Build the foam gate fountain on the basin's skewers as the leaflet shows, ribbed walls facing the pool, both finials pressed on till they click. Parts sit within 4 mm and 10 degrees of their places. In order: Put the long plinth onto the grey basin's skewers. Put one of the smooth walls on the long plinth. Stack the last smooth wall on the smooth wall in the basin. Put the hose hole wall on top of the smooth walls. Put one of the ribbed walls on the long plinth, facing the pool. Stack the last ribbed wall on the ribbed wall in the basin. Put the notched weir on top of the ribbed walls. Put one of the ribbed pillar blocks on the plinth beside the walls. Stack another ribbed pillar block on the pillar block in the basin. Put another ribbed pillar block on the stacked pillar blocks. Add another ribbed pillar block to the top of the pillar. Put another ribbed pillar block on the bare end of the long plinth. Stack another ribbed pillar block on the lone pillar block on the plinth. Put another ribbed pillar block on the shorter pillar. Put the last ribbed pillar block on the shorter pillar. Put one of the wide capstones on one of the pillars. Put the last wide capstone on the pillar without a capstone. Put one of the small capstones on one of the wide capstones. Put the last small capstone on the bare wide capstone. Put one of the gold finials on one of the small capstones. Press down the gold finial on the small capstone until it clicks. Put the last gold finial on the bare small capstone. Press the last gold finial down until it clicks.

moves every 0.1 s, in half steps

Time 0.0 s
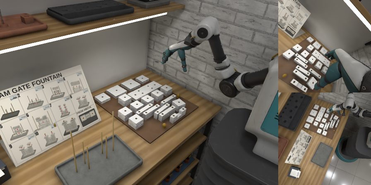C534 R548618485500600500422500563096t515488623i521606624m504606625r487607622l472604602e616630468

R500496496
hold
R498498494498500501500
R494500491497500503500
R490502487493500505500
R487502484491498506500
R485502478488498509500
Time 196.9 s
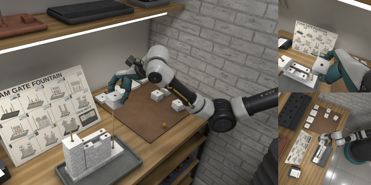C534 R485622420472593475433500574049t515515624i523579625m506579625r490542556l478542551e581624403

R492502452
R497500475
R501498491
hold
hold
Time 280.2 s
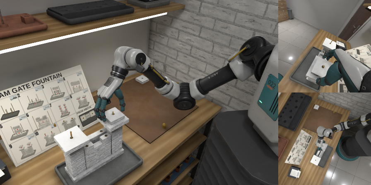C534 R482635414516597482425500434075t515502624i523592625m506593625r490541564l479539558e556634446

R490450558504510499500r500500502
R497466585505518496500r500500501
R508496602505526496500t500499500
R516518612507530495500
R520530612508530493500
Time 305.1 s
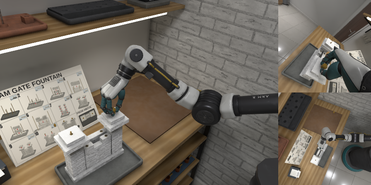C534 R483633414500600500426500433012t515534624i524559626m506562625r490543556l478542551e566613400

Rt500493500i500510500m500507500r500499502l500499501
Ri500510500m500507500r500500504l500500503
Ri499506500m500503500r500499504l500499504
Ri499501500r500498506
R501488497t500495501i500503500m501503500r500498505l501497504
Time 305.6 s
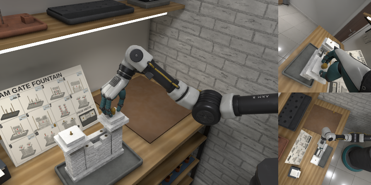C534 R484633414500600500426500433026t515527624i524569626m506568625r490541562l478540555e566613400

R501474497r500499504l501498503
R504460499t500496500i500502500l501499503
R504454500499500503500r500500502
R507460508494500507500
R513474516488500513500l500500501
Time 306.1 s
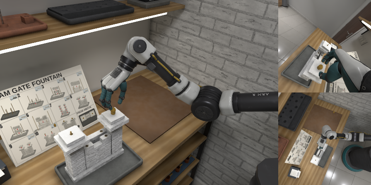C534 R484625415497600497426496433034t515522624i524571626m507572625r490540566l479539559e565610402

R516490524485500517500
R517498526484500519500
R514502518489500515500
R507504508
R502506499
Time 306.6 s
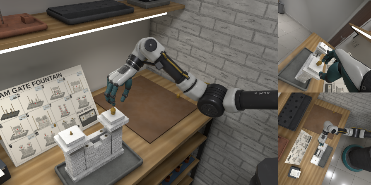C534 R486625420486598488427481434034t515522624i524571626m507572625r490540566l479539559e574613411

R500510496498500501500
R501514497
R504516499
R504522499
R504528499
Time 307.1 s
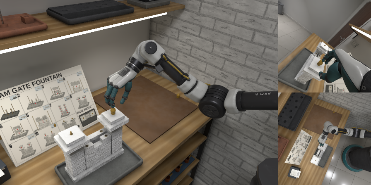C534 R486627419484598486427479435035t515522624i524573625m507572625r490540566l479539559e575614411

R502532499i500498500
hold
R502522499i500497500
R502510499i500496500
R502496499502500495500i500495500
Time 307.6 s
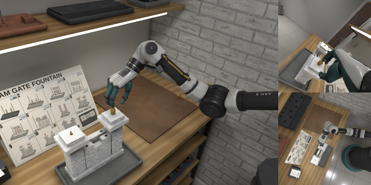C534 R486628420484598486427478435036t515522624i524574625m507572625r490540566l479539559e575615411

R501482497
R501478497501500497500i500495500
R503480497i499496500
Ri500501500
Ri500502500
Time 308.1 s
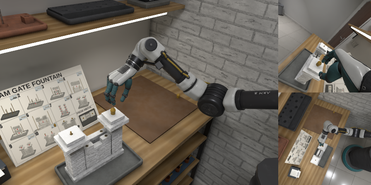C534 R486625420485598486427479435033t515522624i524570625m507572625r490540566l479539559e574613411

hold
R510500509500506500500t500501500m500499500
R527504530501516497500
R547512555500528494500
R563522574499538492500
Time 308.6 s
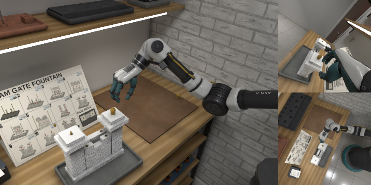C534 R492627428486598488418482446033t515523624i524571625m507571625r490540566l479539559e581615416

R570532584498544490500
R572538590500546489500
R571540588500548489500
R570542586500548489500
R570542586500548489500
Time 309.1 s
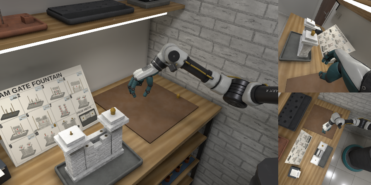C534 R508637450491599492403489480033t515523624i524571625m507571625r490540566l479539559e605617430

R573544587500548489500
R573544587500548489500
R574542589501548491500
R574542589501548491500
R572542586501548491500
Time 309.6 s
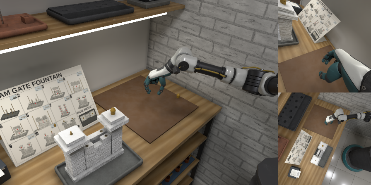C534 R528650476497600494404499527033t515523624i524571625m507571625r490540566l479539559e625608439

R574544585501550491500
R574542585502548493500
R576540584504548494500
R578540583504548494500
R582542582503548497500
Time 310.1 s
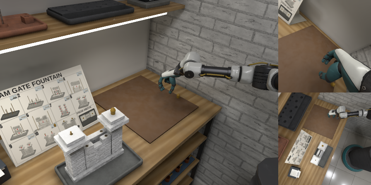C534 R547662499501600496424503565033t515523624i524571625m507571625r490540566l479539559e633603441

R581542580504548499500
R583540581504550499500
R581538576506548498500
R573532566506542498500
R559526548504534500500
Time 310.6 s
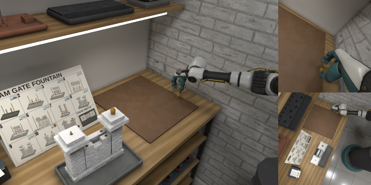C534 R565671518500600498453501588033t515523624i524571625m507571625r490540566l479539559e632608439

R539516528504522500500
R517506511
hold
hold
R500496494500500500500
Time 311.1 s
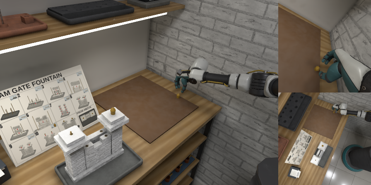C534 R570674523500600500462500593033t515523624i524571625m507571625r490540566l479539559e631610438

hold
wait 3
R502492495
hold
hold
hold
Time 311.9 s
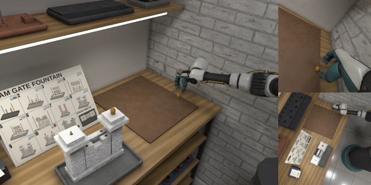C534 R570674522500600500462500593033t515523624i524571625m507571625r490540566l479539559e631610438

R499514498
R499532498
R499544496
R499542496
R498536494
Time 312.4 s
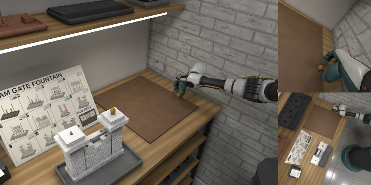C534 R570682523500600500462500593033t515523624i524571625m507571625r490540566l479539559e624616434

R500528494
R502514495
hold
hold
Rt500505500i500494500m500494500
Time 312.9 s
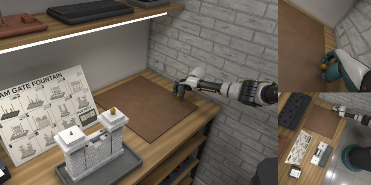C534 R569687523500600500462500593032t515523624i524571625m507571625r490540566l479539559e621618433

Rt500511500i500488500m500488500
Rt500511500i500488500m500488500
R500494496t500502499i500499499m500498499
Rt501506499i499497499m499497499r500500498l500501499
Rt501510497i499495498m499496498r500500497l501500497
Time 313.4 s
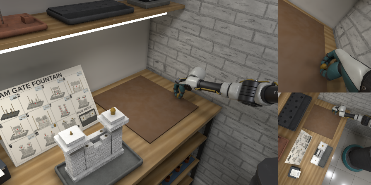C534 R569686523500600500462500593012t515534624i524561625m506560625r490540565l479539559e620618433

Rt501512497m499494498r500500497l501500497
Ri499494498m500495498r500500497l501501497
R502494495r500500497l501500497
R503484497r500500497l500500498
R503470497r500500497l500500498
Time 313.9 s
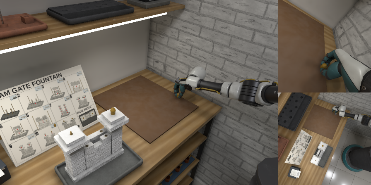C534 R570686523500600500462500593009t515535624i524560625m506559625r490540561l479539555e621618433

R501454497r500501497l500500498
R502446495
R500442496r500501498l500501498
R502446495
R500464496
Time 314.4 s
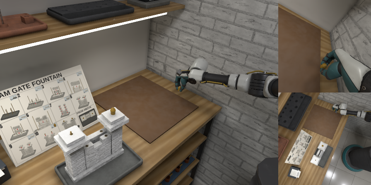C534 R570673523500600500462500593009t515535624i524560625m506559625r490541557l479540552e630611437

Rr499501499l500501499
hold
hold
R474486478497498497500
R447474458492494497500
R423466440490490495500
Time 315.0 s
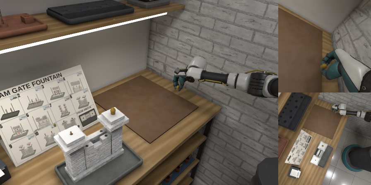C534 R564671519501600497461503592009t515535624i524560625m506559625r490542556l478541551e629610438

R412462429489488494500
R405458423489488494500
R407456422489488494500
R412458423490486495500
R413458420490486497500
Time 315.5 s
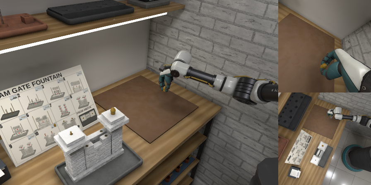C534 R542661500507599489451513586009t515535624i524560625m506559625r490542556l478541551e614616433

R417456419492486497500
R416456417493486498500
R417456414494486500500
R419456414494486500500
R421456415494486500500
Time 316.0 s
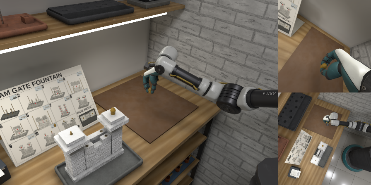C534 R521651478510598484441519579009t515535624i524560625m506559625r490542556l478541551e595620423

R421458415494486502500
R421460415497486503500
R421458413499484503500
R421458413499484503500
R421460413500482504500
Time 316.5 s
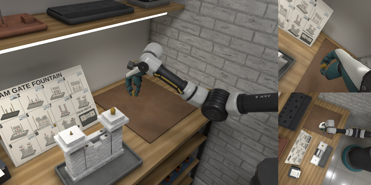C534 R500641456510598482431520570009t515535624i524560625m506559625r490542556l478541551e577618409

R419462414500482504500
R419462414501484504500
R418462412504482505500
R419466409505482507500
R422468406505482507500
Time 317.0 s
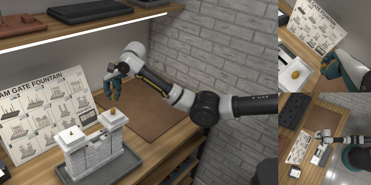C534 R481633436510598485421517559009t515535624i524560625m506559625r490542556l478541551e561610393

R425472403507482506500t499509497i499494498r500501499
R431478400509482505500
R437484394509480507500
R442488392509480507500
R445490388507482508500
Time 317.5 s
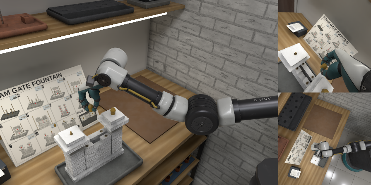C534 R461628408506600493411508544009t514535623i524559625m506559625r490543556l478541551e553603376

R449492391507482508500
R455492397507482508500
R467494421507486508500t502509497
R478492444505490507500
R491496471
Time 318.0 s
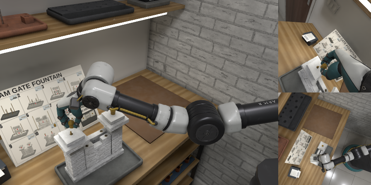C534 R451627386500600500405501532009t514535623i524559625m506559625r490543556l478541551e550598363

hold
hold
hold
hold
hold
R504498499
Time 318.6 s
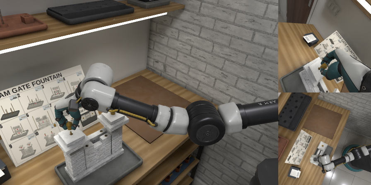C534 R450627384500600500405500531009t515535623i524559625m506559625r490543556l478541551e550598363

hold
hold
hold
R504500499
R504508499
R504516499
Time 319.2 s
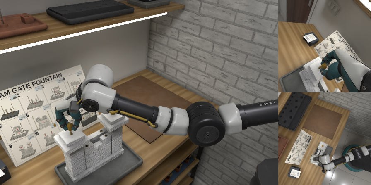C534 R451629385500600500405500531009t515535623i524559625m506559625r490543556l478541551e550599363

R503516497
R501514497
R501514497
R503512497
hold
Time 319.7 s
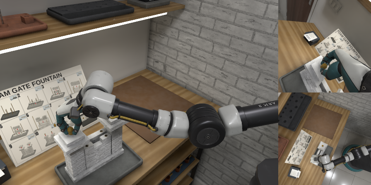C534 R451633385500600500405500532009t515535623i524559625m506559625r490543556l478541551e551601363

hold
Rt501507498i499496499m500496499
Rt500502500i500499500m500499500
Rt500499500i500501500m500501500
Rt500497500i500503500m500503500
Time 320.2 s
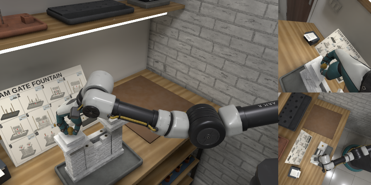C534 R451633385500600500405500532011t515534624i524561625m506560625r490543556l478541551e551601363

Rt500495500i500505500m500505500
Rt500493500i500506500m500507500r500498504l500500503
Rr500499504l500499503
Rr500498507l501498506
R501494497t500495500i500505500m500505500l500499504
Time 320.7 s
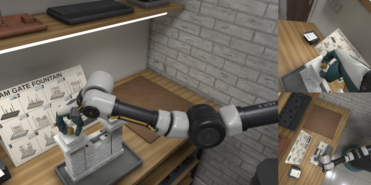C534 R451633385500600500405500532026t515527624i524567625m506568625r490541562l478540556e551601363

R501480497r500500504l500500503
R504466499t500496501r500500502l500500502
R506456498501500502500r500500502
R510458498502500506500
R518466497505500513500r500500501l501500501
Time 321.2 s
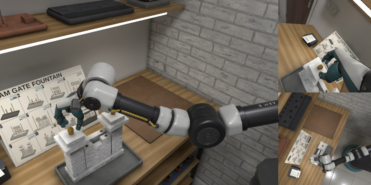C534 R452625385497600500405497532034t514522625i524571625m506571625r490540565l478540558e551600363

R528480495507500519500r500500501
R533494496508500520500
R531500496508500520500
R523506498505500513500
R510506498
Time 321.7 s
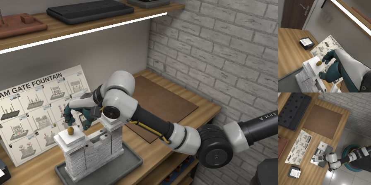C534 R457625385482598506407481531035t514522625i524571625m506571625r490540566l479540559e559616359

R502508499
R499512498
R501516497
R503518497
R503526497
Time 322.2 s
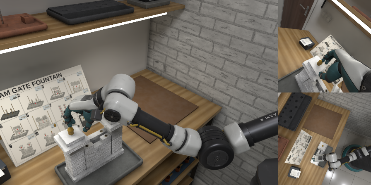C534 R457627385480598506407479531035t514522625i524573625m506571625r490540566l479540559e559618359

R503532497i499498501
hold
Ri499497501
R502518499
R502506499500500494500i500496500
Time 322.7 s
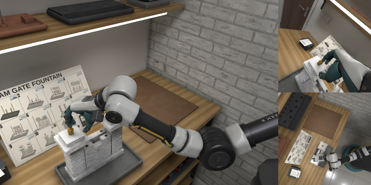C534 R457628385479598506407478531036t514522625i524574626m506571625r490540566l479540559e560618359

R502492499i500495500
R501480497
R503480497i499496500
R503484497500500500500
R505492496i500502500
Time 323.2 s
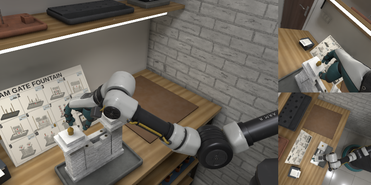C534 R457625385481598506407480531033t514522625i523569626m506571625r490540566l479540559e559617359

hold
R503492497t501495500i501507500m500505501
R504470499t501487500i500514500m500513501
R510442498t500488500m500512500
R532422500
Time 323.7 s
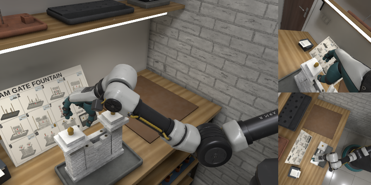C534 R459618385481598506407480531058t515511625i523583626m506583626r490540566l479540559e558615359

R555416502
R574428503
R583442504
R572464504
R555474502
